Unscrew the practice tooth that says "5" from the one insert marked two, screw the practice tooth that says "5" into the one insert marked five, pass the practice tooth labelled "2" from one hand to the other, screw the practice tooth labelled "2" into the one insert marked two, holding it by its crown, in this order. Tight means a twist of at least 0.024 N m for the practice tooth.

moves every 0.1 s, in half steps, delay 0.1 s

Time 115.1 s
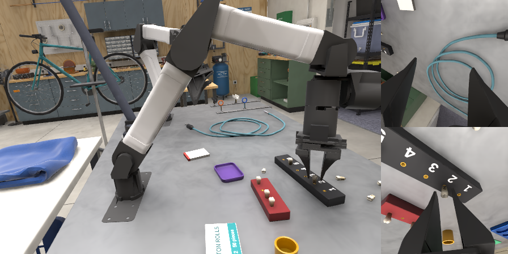C519 R560574362491598481590500457024 L500547461532583454487552584075

R502506504505514503500
R506500502500482500500
R512488501492434494500
R516482501488386489500
R519482504487352487500
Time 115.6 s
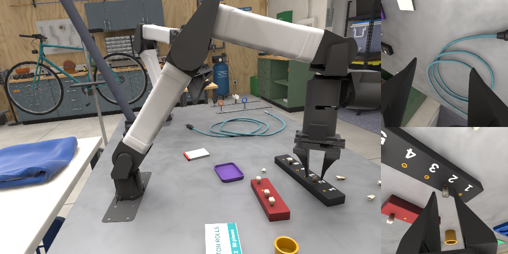C519 R560573363494598480595500470024 L500547461532583454487552584075

R517482504488332485500
R519478504487322484500
R522476500484320484500
R521478502486318485500
R518480498486318485500
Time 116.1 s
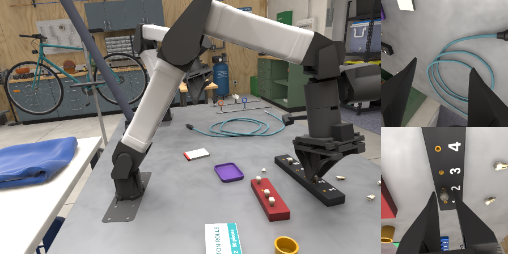C519 R561574363514597479587498548024 L500547461532583454487552584075

R516482494487320487500
R513482492489320488500
R514480493489322488500
R513486499492322490500
R509498501495322494500
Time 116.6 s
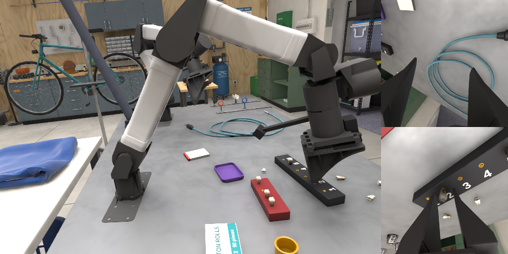C519 R561574361528596496510501600024 L500547461532583454487552584075

R505506503497322498500
R502506504498322499500
R498506506498322499500
R500506507500322500500
R494508508500324500500
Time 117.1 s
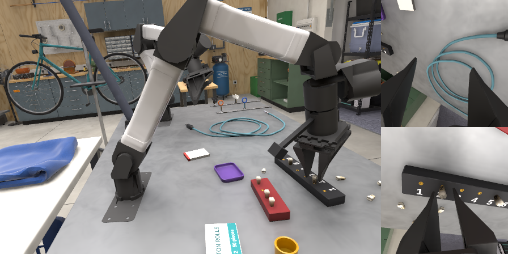C519 R562573362521596519418506557024 L500547461532583454487552584075

R493510510500326500500
R494510505499350502500
R499510494495390504500
R502510489495432504500
R502508487495462504500
